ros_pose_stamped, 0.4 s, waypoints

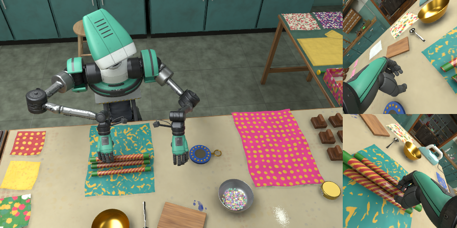R 544 -73 927, 0 0 -100, 100 -6 0, 18, tips 15 31 124, 22 64 125, 4 64 126, -12 62 121, -27 61 110. L 642 238 969, -1 0 -100, -99 10 1, 33, tips 15 -23 124, 21 -70 126, 4 -71 125, -13 -71 122, -27 -74 109. Base. Camera 1478 26 2270, -65 14 -75, 20 98 1
right_pose: {position: {x: 0.5440, y: -0.0733, z: 0.9269}, orientation: {x: 0.728, y: 0.685, z: 0.002, w: 0.000}}
right_gripper: {position: 0.0180}
right_thumb: {thumb_x: 0.0150, thumb_y: 0.0312, thumb_z: 0.1237}
right_index: {index_x: 0.0216, index_y: 0.0644, index_z: 0.1251}
right_middle: {middle_x: 0.0040, middle_y: 0.0641, middle_z: 0.1256}
right_ring: {ring_x: -0.0121, ring_y: 0.0620, ring_z: 0.1213}
right_little: {little_x: -0.0272, little_y: 0.0607, little_z: 0.1095}
left_pose: {position: {x: 0.6424, y: 0.2382, z: 0.9691}, orientation: {x: 0.669, y: -0.743, z: -0.003, w: 0.001}}
left_gripper: {position: 0.0327}
left_thumb: {thumb_x: 0.0154, thumb_y: -0.0227, thumb_z: 0.1243}
left_index: {index_x: 0.0208, index_y: -0.0703, index_z: 0.1256}
left_middle: {middle_x: 0.0039, middle_y: -0.0705, middle_z: 0.1251}
left_ring: {ring_x: -0.0126, ring_y: -0.0711, ring_z: 0.1215}
left_little: {little_x: -0.0272, little_y: -0.0735, little_z: 0.1092}
base: {forward: 0.0000, left: 0.0000, turn_left: 0.000}

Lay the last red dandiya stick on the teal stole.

right_pose: {position: {x: 0.5439, y: -0.0707, z: 0.9165}, orientation: {x: 0.719, y: 0.695, z: 0.001, w: 0.001}}
right_gripper: {position: 0.0030}
right_thumb: {thumb_x: 0.0148, thumb_y: 0.0582, thumb_z: 0.1127}
right_index: {index_x: 0.0206, index_y: 0.0477, index_z: 0.1192}
right_middle: {middle_x: 0.0048, middle_y: 0.0545, middle_z: 0.1212}
right_ring: {ring_x: -0.0125, ring_y: 0.0584, ring_z: 0.1205}
right_little: {little_x: -0.0272, little_y: 0.0606, little_z: 0.1095}
left_pose: {position: {x: 0.6420, y: 0.2382, z: 0.9696}, orientation: {x: 0.669, y: -0.743, z: -0.003, w: 0.001}}
left_thumb: {thumb_x: 0.0154, thumb_y: -0.0223, thumb_z: 0.1243}
left_middle: {middle_x: 0.0040, middle_y: -0.0706, middle_z: 0.1250}
left_ring: {ring_x: -0.0126, ring_y: -0.0709, ring_z: 0.1215}
left_little: {little_x: -0.0271, little_y: -0.0735, little_z: 0.1092}
base: {forward: 0.0000, left: 0.0002, turn_left: 0.000}
